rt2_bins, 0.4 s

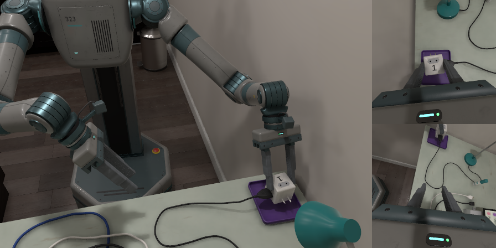R 725 138 181, 11 57 -81, 97 11 21, 52. L 706 562 86, 50 9 -86, 19 -98 1, 60. Camera 1252 215 811, -75 9 -65, 12 99 0

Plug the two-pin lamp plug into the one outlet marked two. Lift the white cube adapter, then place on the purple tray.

0 128 128 128 128 128 128 152 128 128 111 128 130 130 156
